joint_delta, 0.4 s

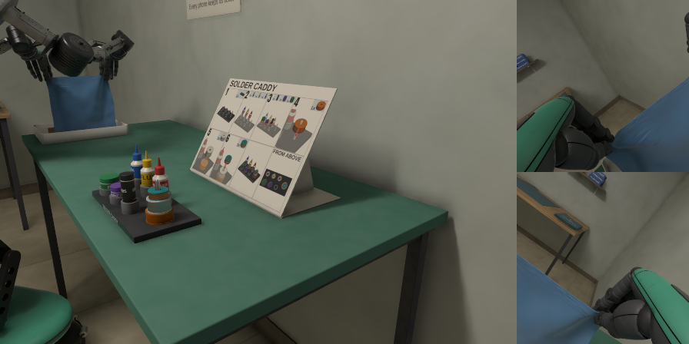R joints 33 38 -20 81 90 -60 -50, 569 -203 243, 20 36 -91, 55 73 41, 0, tips 14 46 124, 22 52 126, 2 48 126, -13 47 122, -28 49 109. L joints 27 -6 -65 100 -42 -111 81, 416 -68 246, 40 9 -91, -76 -52 -39, 0, tips 15 -44 124, 23 -51 126, 6 -49 126, -13 -47 122, -27 -49 109. Torso joints 410. Base. Camera -794 -1180 334, 93 22 -30, 24 -97 0

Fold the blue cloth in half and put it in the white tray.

R519465479461481519479501t505533482i496477489m503490494r500501500l500500500 L546543475483562486559500t505466481i495522490m499512494r500500500l500500500 B500500500
